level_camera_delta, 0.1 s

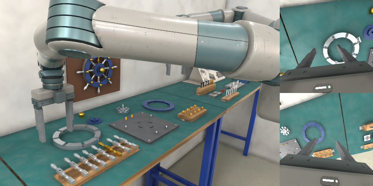R 204 229 1159, 0 100 0, 90 0 43, 87. L -275 369 693, 0 100 0, 62 0 79, 94. Base. Camera 1186, 1 29 96, 100 -4 0

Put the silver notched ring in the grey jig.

R500500500 L528493518 B500500500
